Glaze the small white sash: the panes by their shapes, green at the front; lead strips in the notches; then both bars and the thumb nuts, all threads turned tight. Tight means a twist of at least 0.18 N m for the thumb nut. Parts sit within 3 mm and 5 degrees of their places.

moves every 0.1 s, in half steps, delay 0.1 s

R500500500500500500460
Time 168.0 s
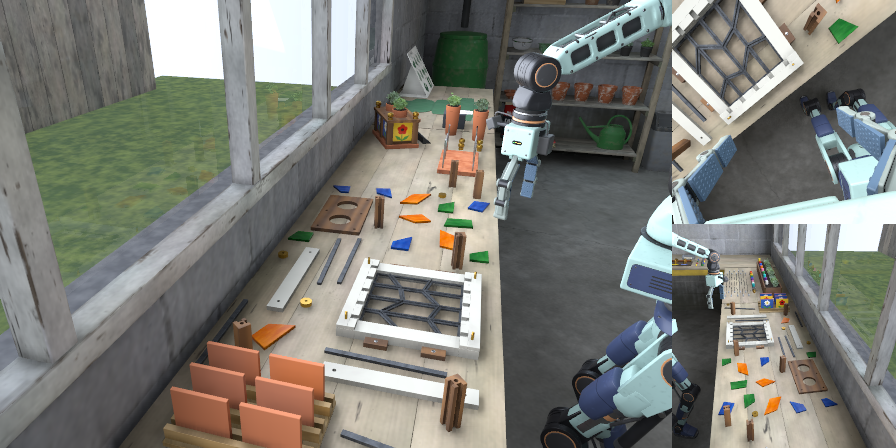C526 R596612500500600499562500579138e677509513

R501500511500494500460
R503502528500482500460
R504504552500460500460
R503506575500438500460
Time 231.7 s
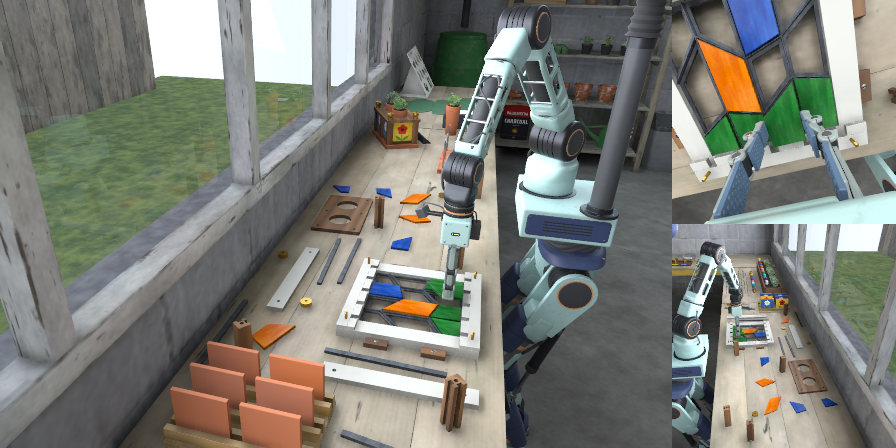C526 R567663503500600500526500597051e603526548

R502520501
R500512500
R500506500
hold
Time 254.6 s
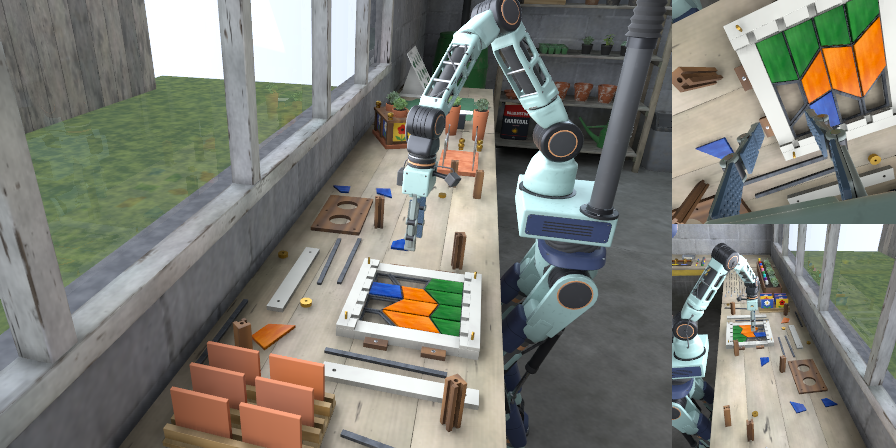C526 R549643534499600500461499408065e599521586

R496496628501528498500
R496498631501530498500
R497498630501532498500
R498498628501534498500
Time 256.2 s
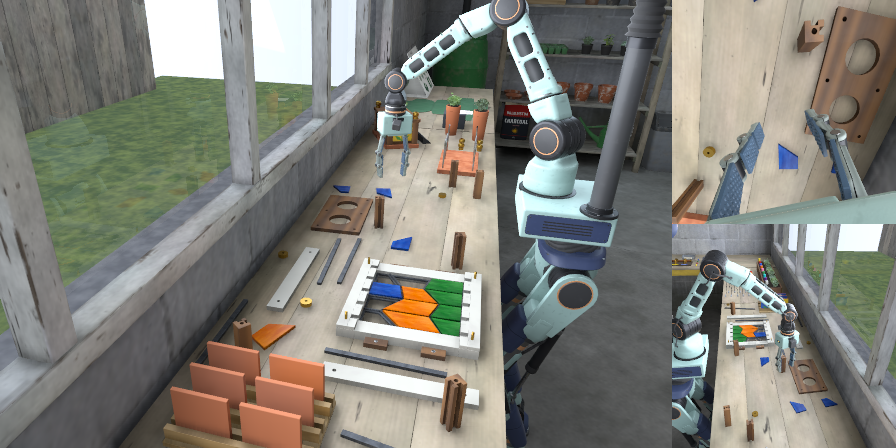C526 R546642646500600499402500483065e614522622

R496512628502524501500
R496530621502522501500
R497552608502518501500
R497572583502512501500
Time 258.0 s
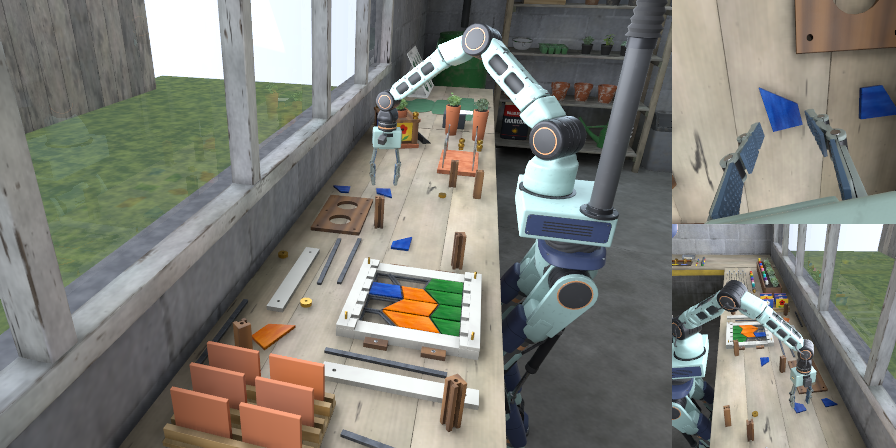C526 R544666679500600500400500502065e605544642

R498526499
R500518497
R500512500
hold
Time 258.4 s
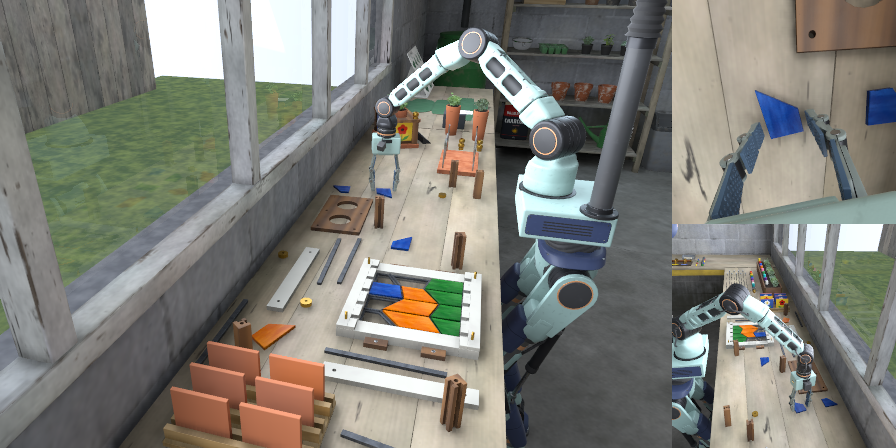C526 R544671679500600500400500501065e603547643

hold
R500500500
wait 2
R500500500500502500481
hold
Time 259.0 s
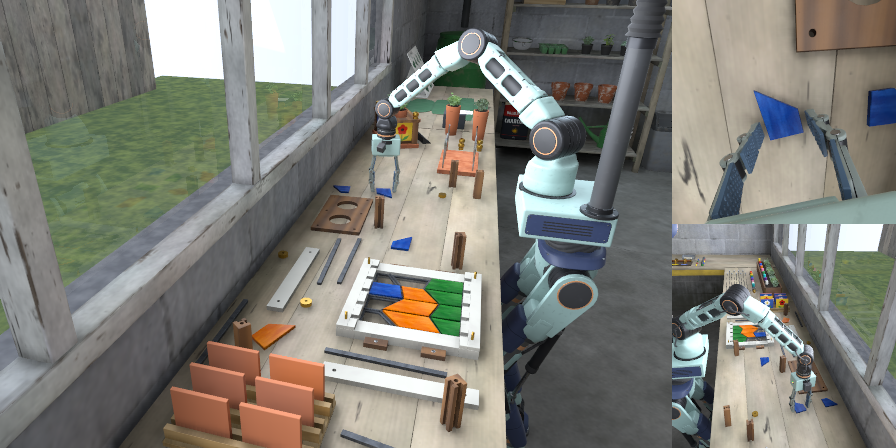C526 R544672679500600500400500502065e603547643

hold
hold
hold
hold
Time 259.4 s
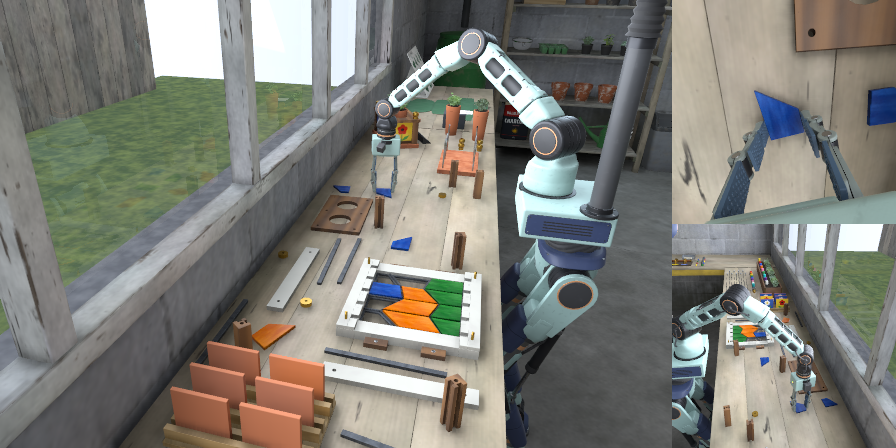C526 R544672679500600500400500502051e603547643

R500496500500500500495
R500488500
R499460492500498500500
R499422476500496500500
R497402451500494500500
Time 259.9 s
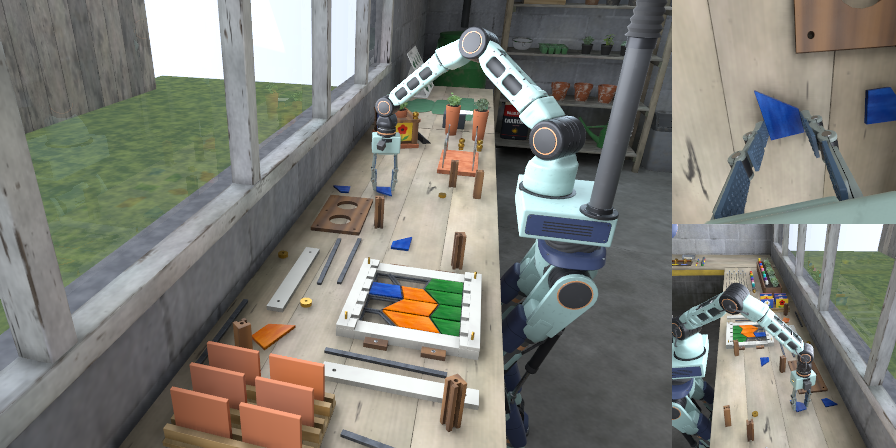C526 R544666678500600500400500501050e606541640

R492410421500490500500
R490428401498486499500
R488440389498482499500
R489454385498480499500
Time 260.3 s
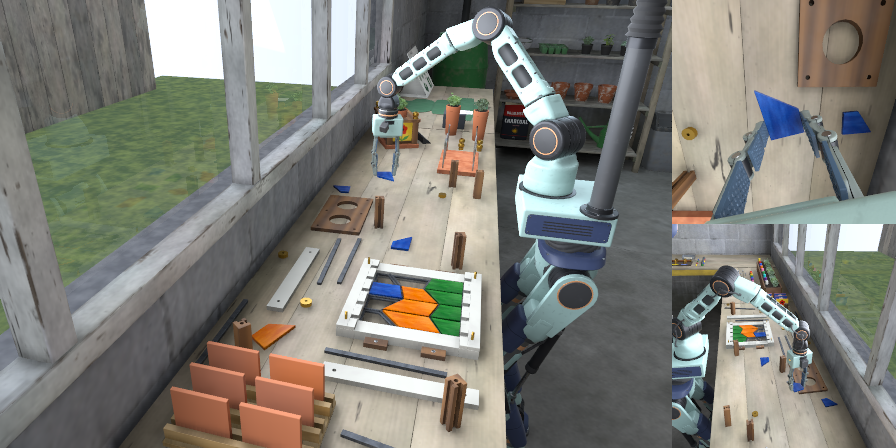C526 R542647661500600501400500493050e610528627

R488466379498476499500
R486476375498474499500
R488486376498474499500
R486492375498472499500
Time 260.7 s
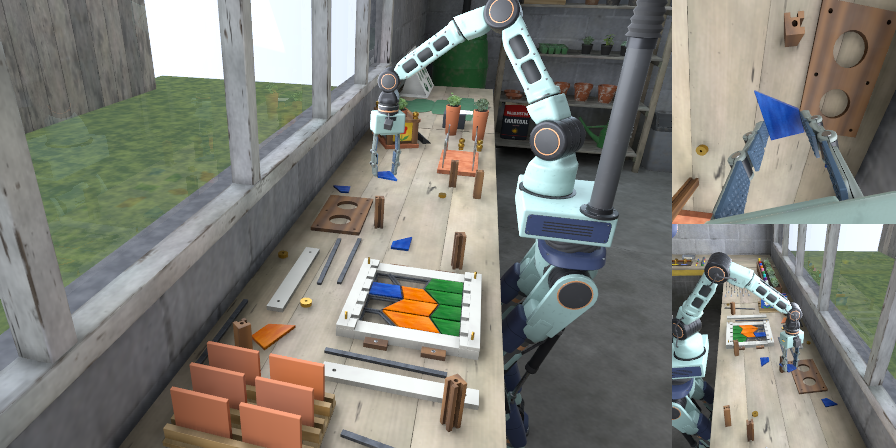C526 R539640634500600501403500475050e611521616

R485494374500468500500
R486498375500468500500
R486500375497468500500
R487500373497468500500
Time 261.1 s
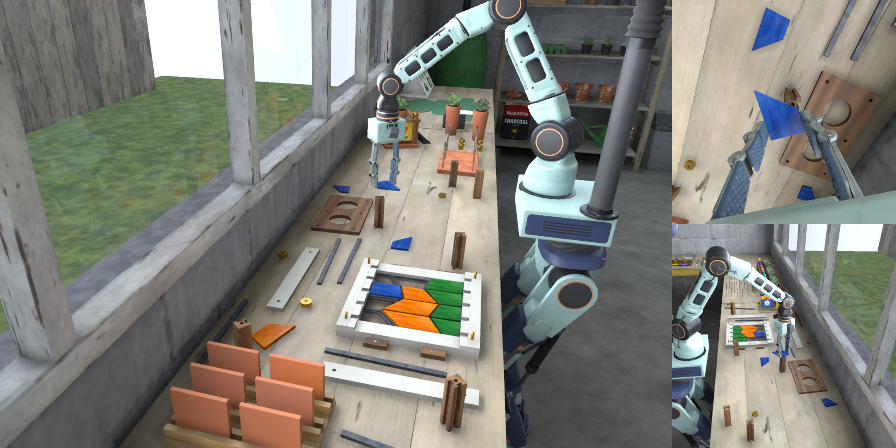C526 R536639607500600501411500454050e609519608

R486502375498466499500
R486502375500466500500
R485502374499466502500
R486502375499468502500
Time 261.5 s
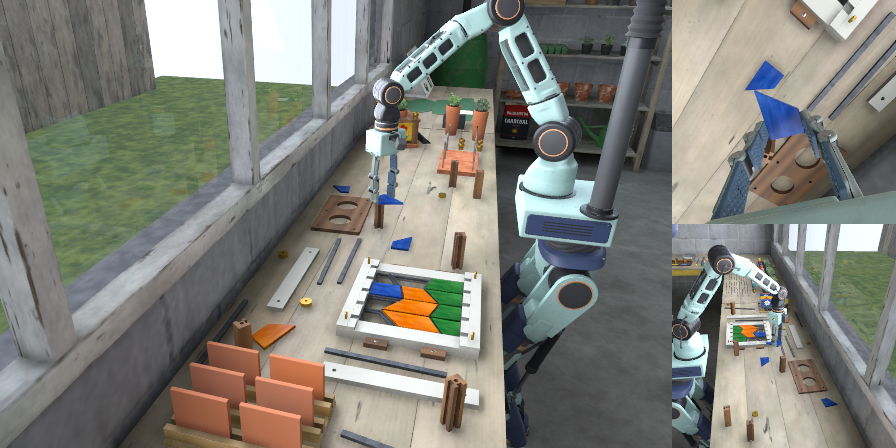C526 R533640580500600501426500433050e603521600

R486502375498468499500
R486502375498470499500
R486502375499470502500
R486502375499472502500
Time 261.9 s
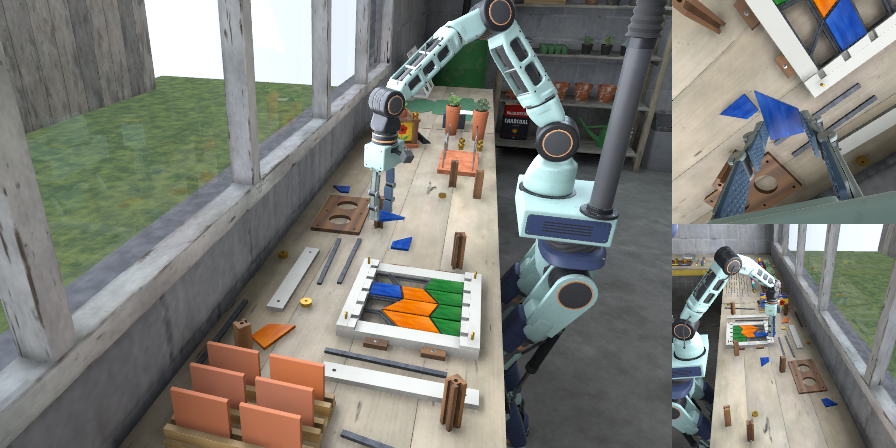C526 R531641552501600500444501417050e593526592

R487502373499472502500
R486504372499474502500
R487502373499476502500
R486514378497480500500
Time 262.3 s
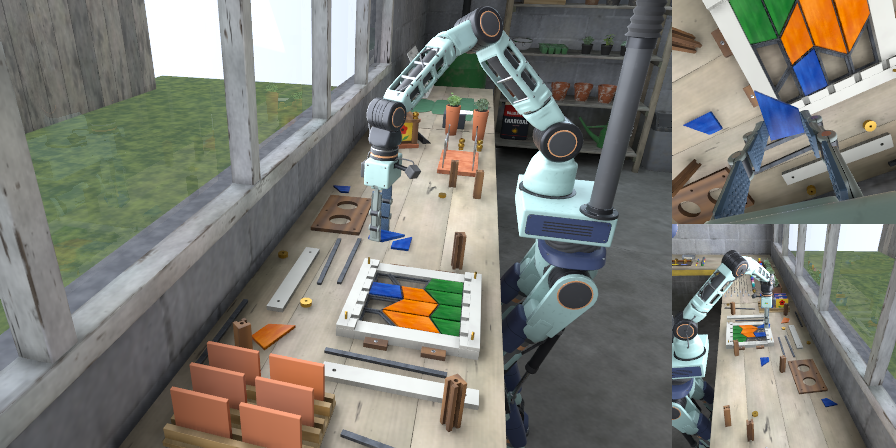C526 R528641525500600501462501408050e583534578

R487534386497482500500
R489556406499486502500
R492574434499492502500
R495572462499496502500
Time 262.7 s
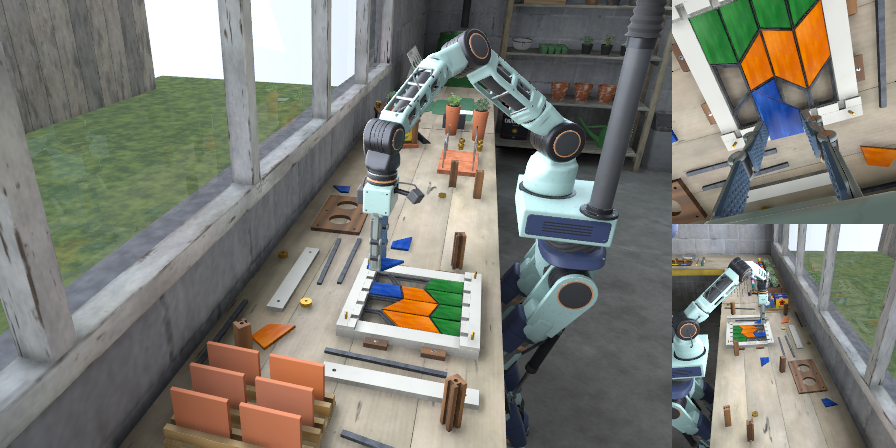C526 R526650502501600501474501404050e575547564

R496556486
R498532499
hold
hold
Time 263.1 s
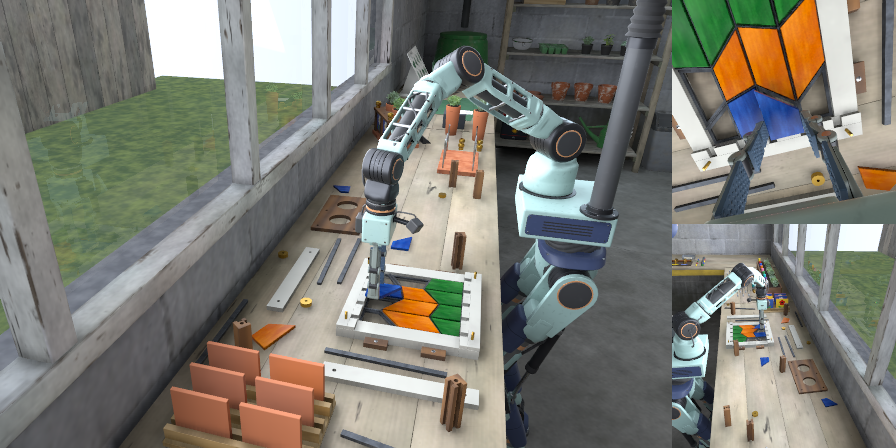C526 R525661499500600500475500403050e573551562

hold
R500500500
R500506500
R500512500
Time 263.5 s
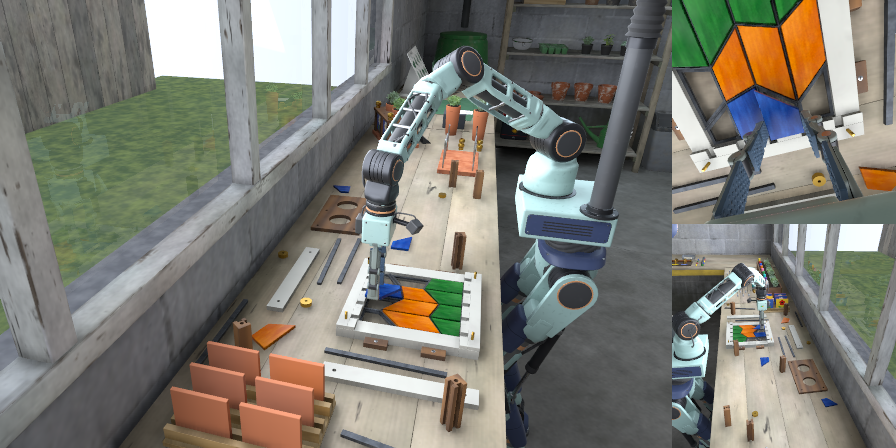C526 R525661499500600500475500403050e573551562

R500520500
R500524500
R500524500
R500518500
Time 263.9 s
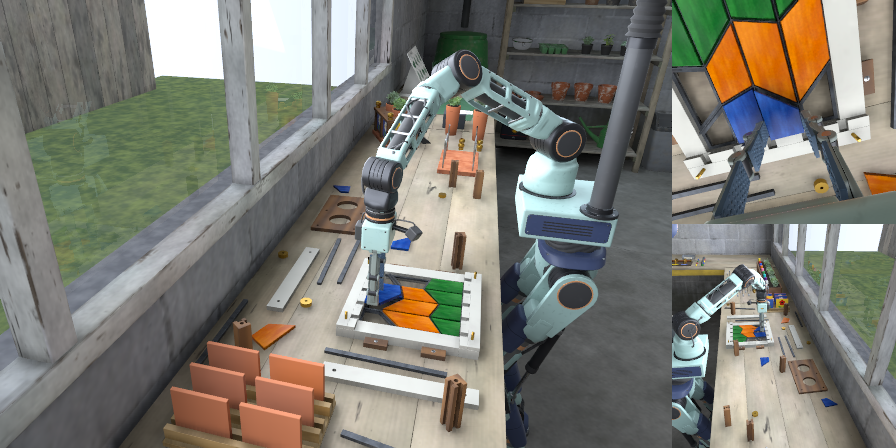C526 R525666499500600500475500403050e571554561

R502510501
hold
R500500500
hold
hold
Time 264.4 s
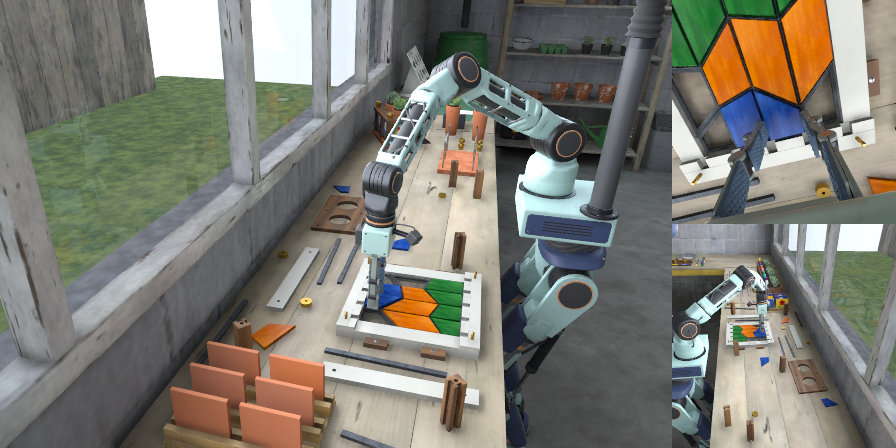C526 R525667499500600500475500403050e571554561

R500500500500500500514
hold
hold
hold
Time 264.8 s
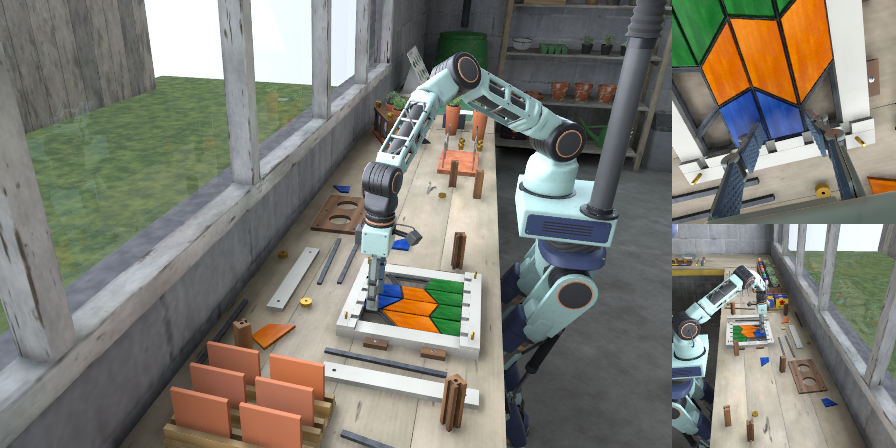C526 R525667499500600500475500403065e571554561

R500494500
R500486500
R501460508500502500500
R498422524500506500500
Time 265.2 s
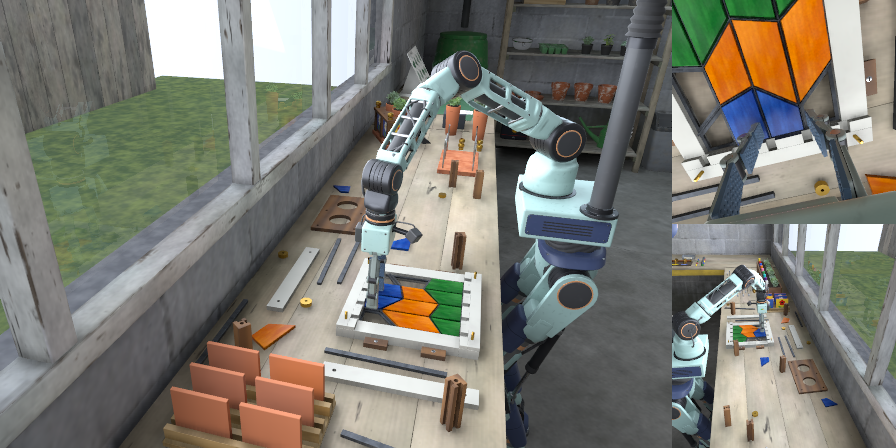C526 R525663500500600501474501403065e572552562

R497404552500514500500
R495412581500524500500
R493438603500534500500
R490462619498542499500
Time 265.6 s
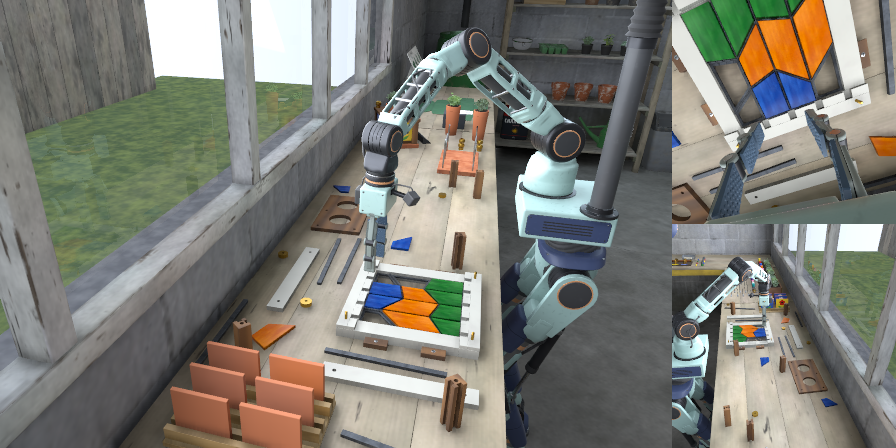C526 R524645516499600500458500409065e580538574

R491484625500548497500
R489494628501554498500
R489496628501560498500
R491498627501564498500
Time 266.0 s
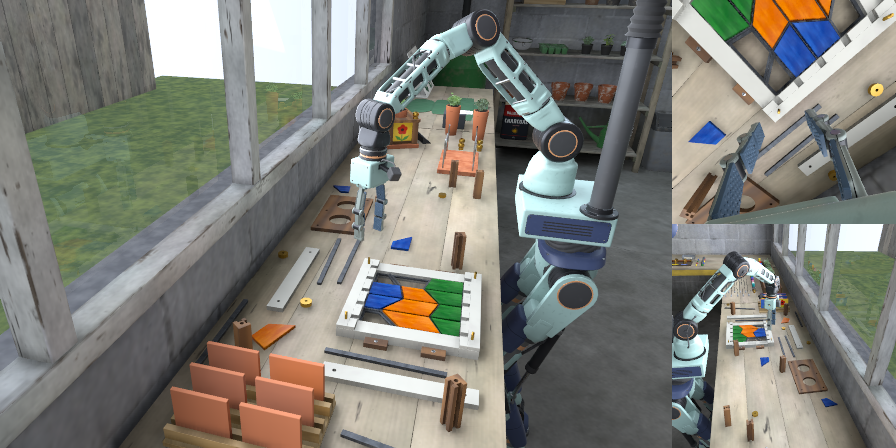C526 R522642543500600500426499433065e587530586

R490498626500566500500
R490498626500568500500
R490496629501570498500
R490498629501572498500
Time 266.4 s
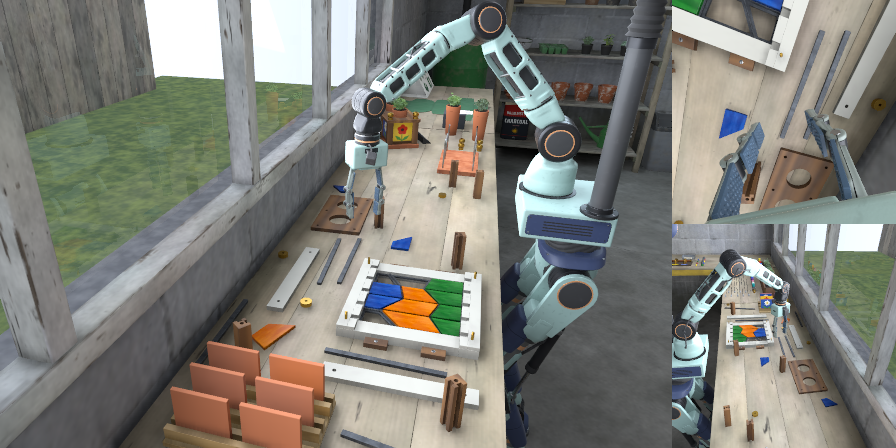C526 R520642570500600500402500478065e592527594

R489498628500574500500
R490496626500574500500
R490496626500572500500
R489498628502574501500
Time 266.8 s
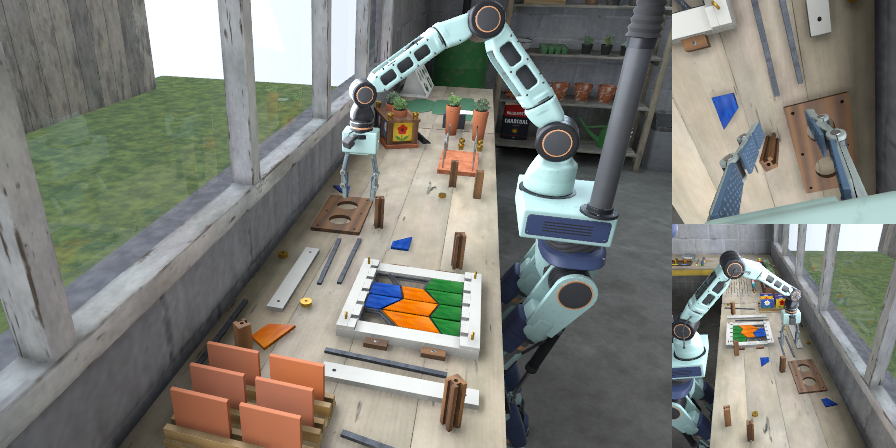C526 R517641598500600499406500534065e594527602

R490500626500572500500
R491502627501572498500
R490504629501570498500
R489504628502568501500
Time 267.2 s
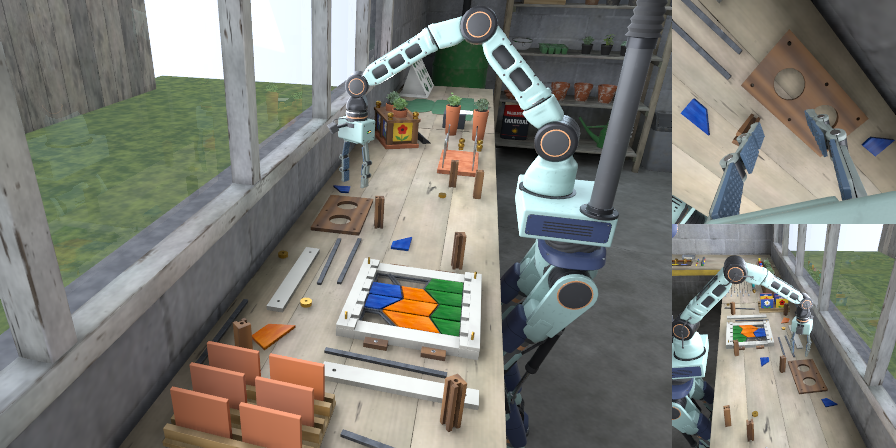C526 R515642626500600500437501578065e592531609

R490504626502564501500
R491506627500560500500
R489506628500556500500
R490508626502552501500
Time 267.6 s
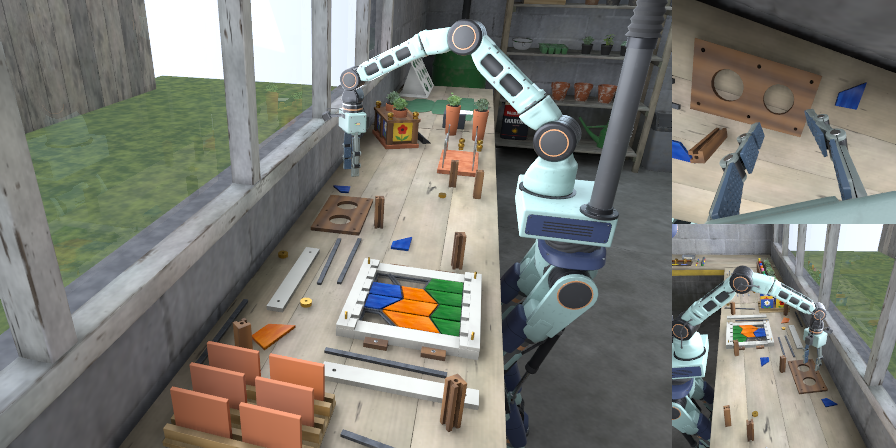C526 R513643654501600499478501598065e587541619

R491520622502546501500
R491542615502540501500
R490564598502532501500
R493580569502520501500
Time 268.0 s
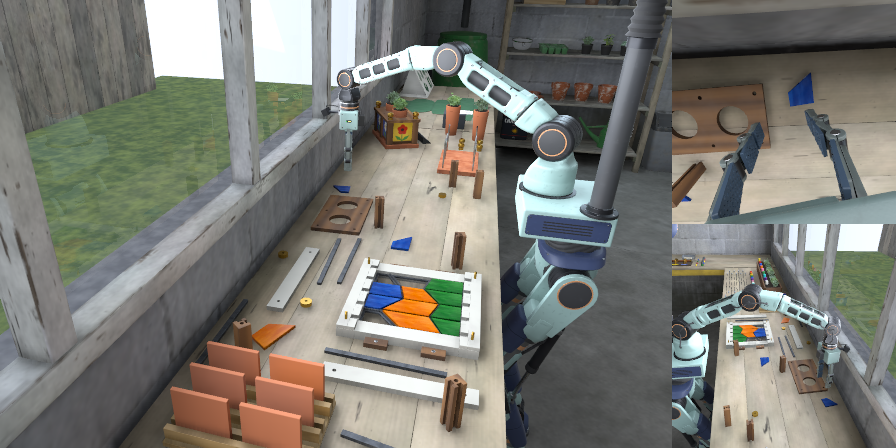C526 R511651678500600499509501600065e581559630

R495576540502510501500
R497558516
R497534503
hold
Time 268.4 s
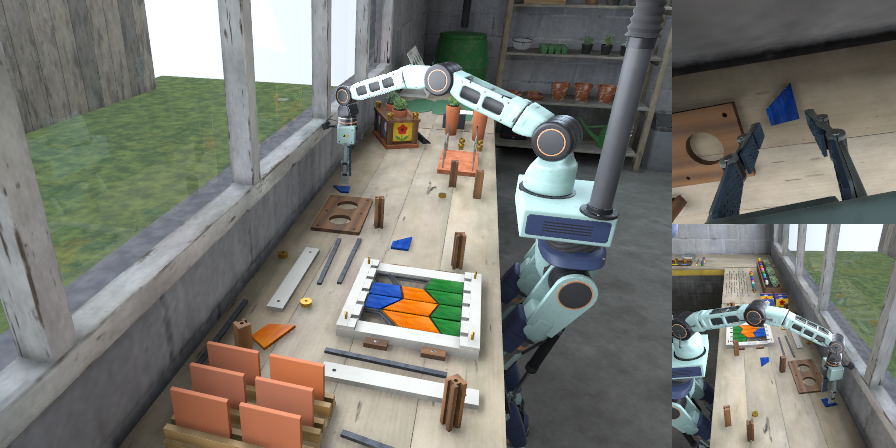C526 R511664683500600499514501599065e579569634

hold
hold
hold
hold
R500506500
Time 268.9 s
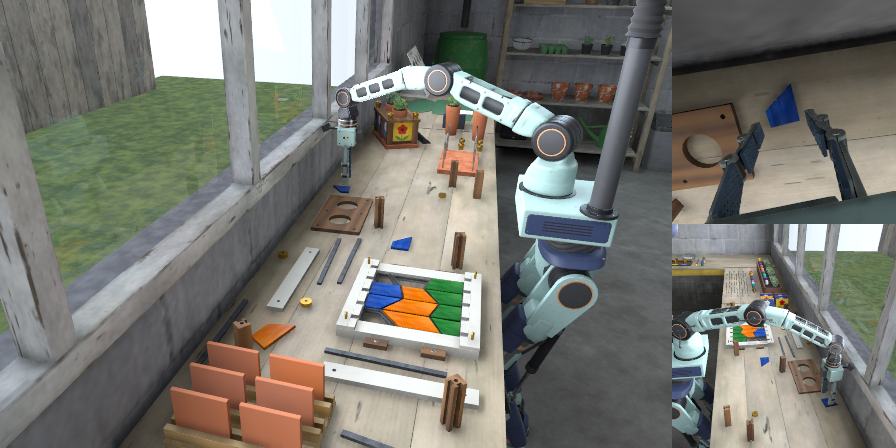C526 R510664683500600500513500599065e579568634

R498514499
R498524499
R497528497
R498526499
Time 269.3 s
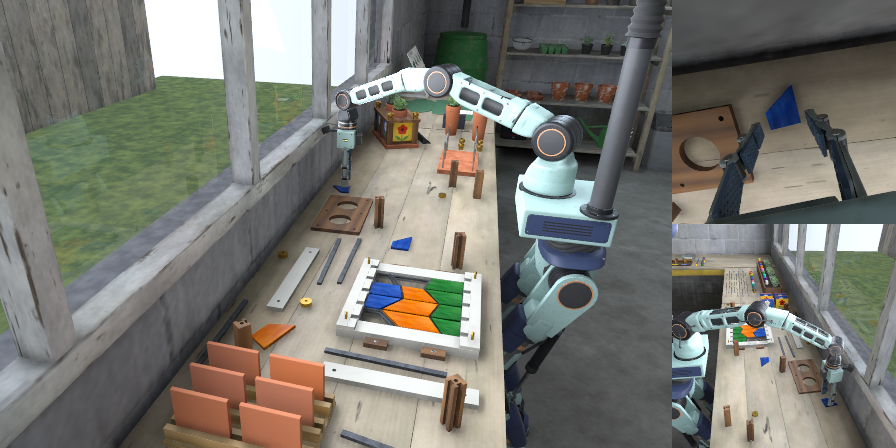C526 R510668683500600500513500599065e578571634

R499520502
R499514502
R500508500
R500504500
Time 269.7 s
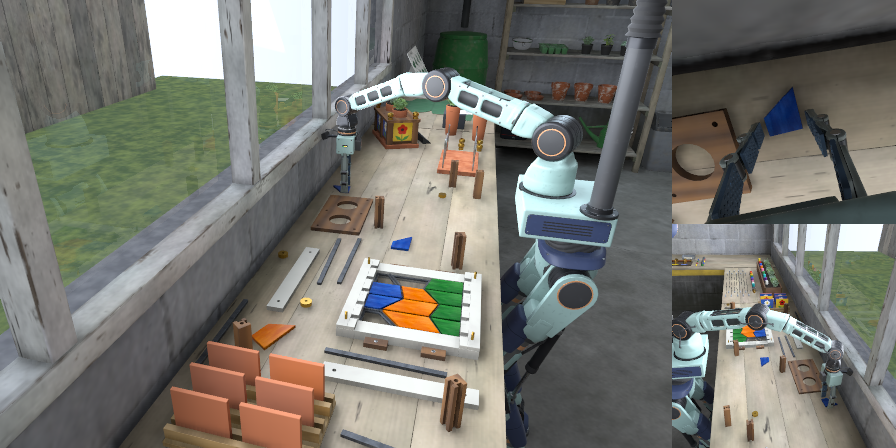C526 R510672683500600500513500599065e578573634

hold
hold
R500500500500500500481
hold
hold
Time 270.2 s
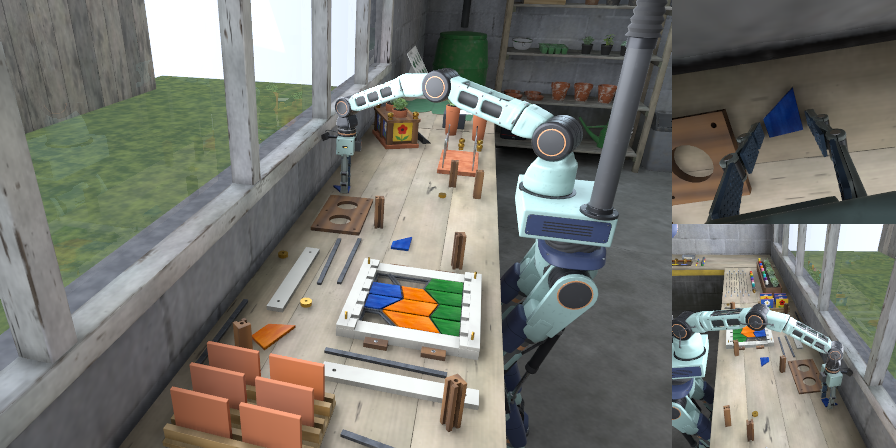C526 R510672683500600500513500599060e578573634

hold
hold
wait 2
R500494500
R500480497
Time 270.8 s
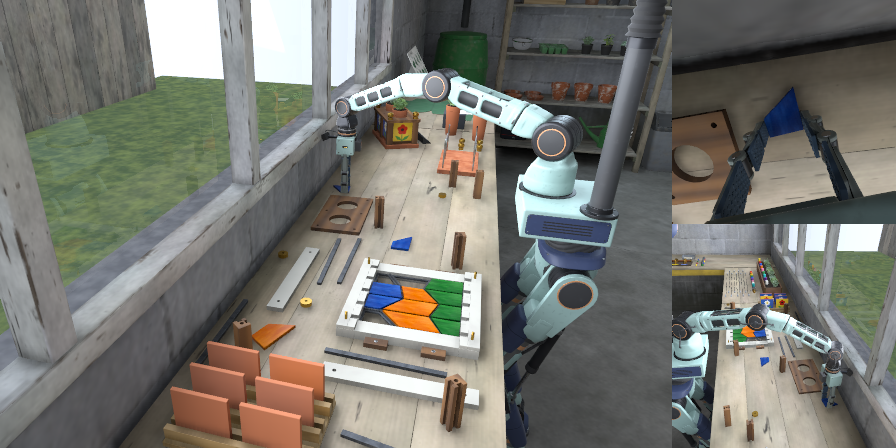C526 R510672683500600500513500599050e578573634

R503444487500496500500
R504412470500490500500
R508406442500480500500
R512420416501470498500
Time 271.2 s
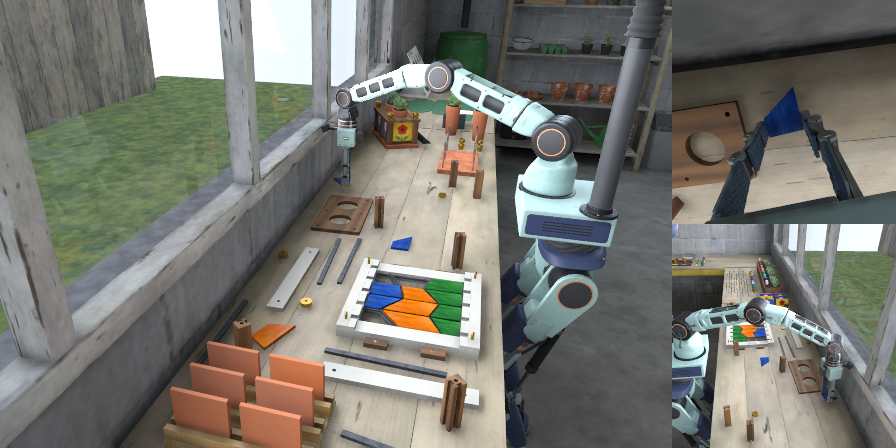C526 R510658679499600500508500600050e581558630

R514434401500460497500
R513444392498454499500
R516456389498446499500
R516466386498440499500
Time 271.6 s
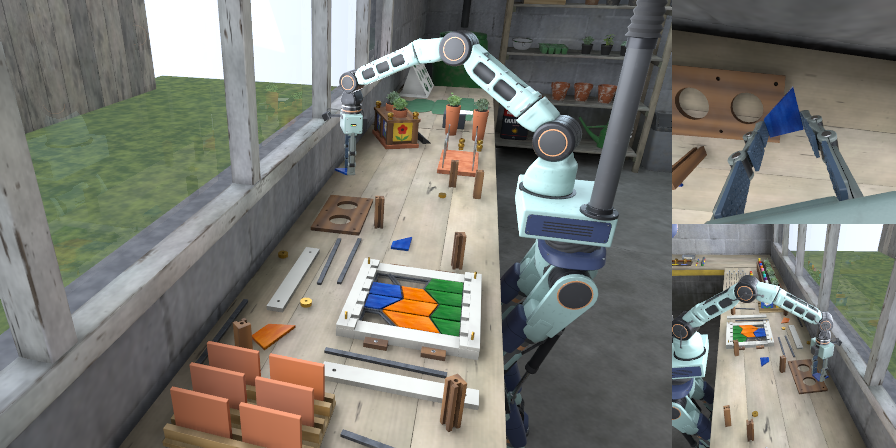C526 R513645657499600500477499597050e588539618

R515480383500434497500
R515490381500428497500
R515494381500424500500
R517494382500422500500
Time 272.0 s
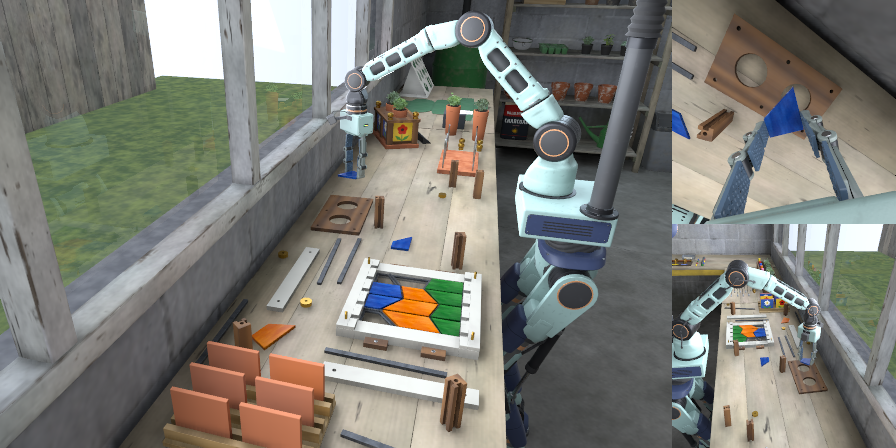C526 R517641632500600501432499573050e594530610

R516494379498420499500
R515496381498420499500
R516500379498418499500
R517502382500418500500
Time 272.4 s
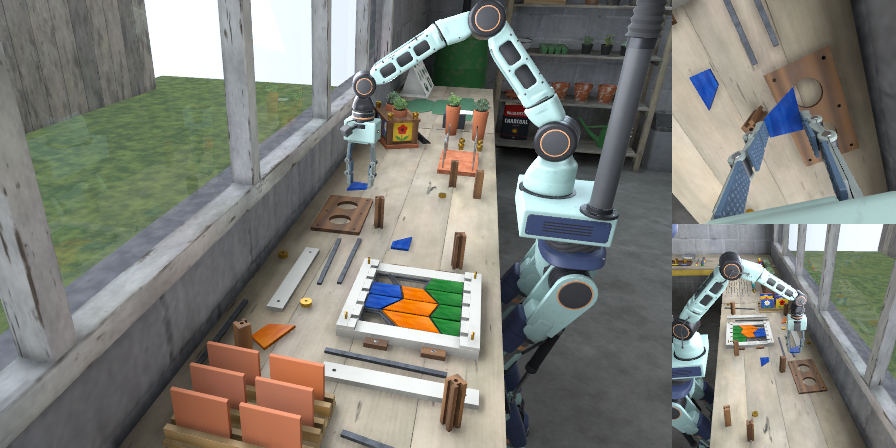C526 R520640605500600500402500521050e597525603

R515502381500418500500e498496483
R515504381500420497500
R515504381498422499500
R516504379498426499500
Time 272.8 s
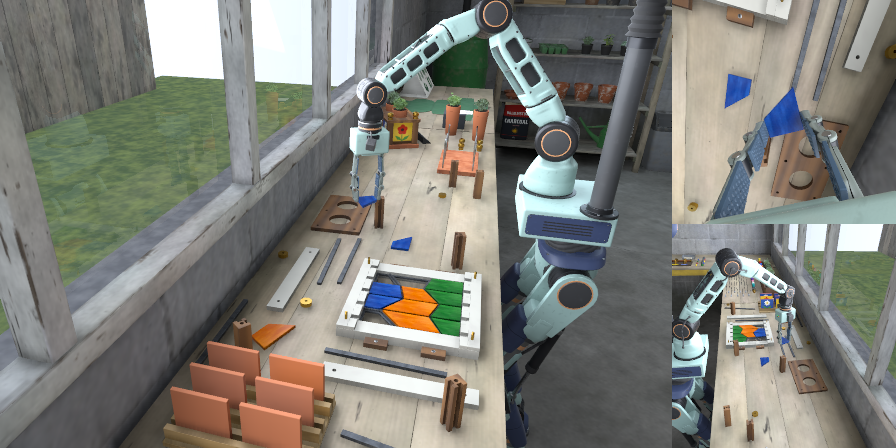C526 R524640579500600501408500461050e596524599

R516502379500430500500
R517504382500432500500
R517506382497438500500
R514510382497444500500
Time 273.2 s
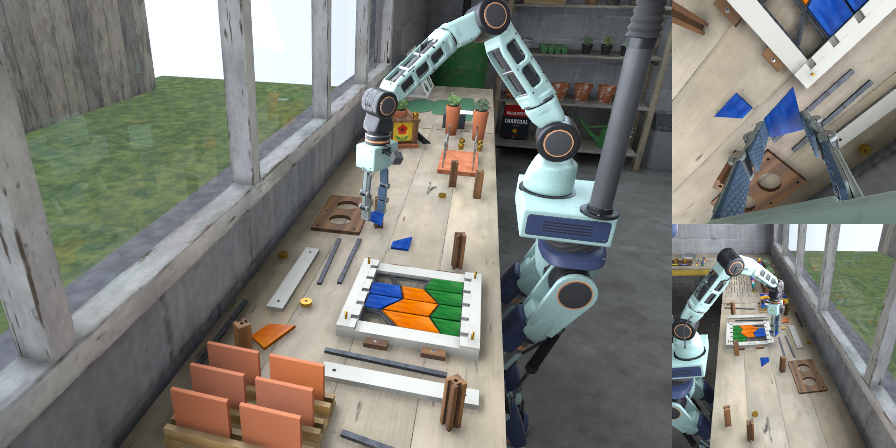C526 R528641553500600501441501419050e592527592

R513526389500452500500
R514550398500462500500
R510568425497474500500
R504574457497486500500
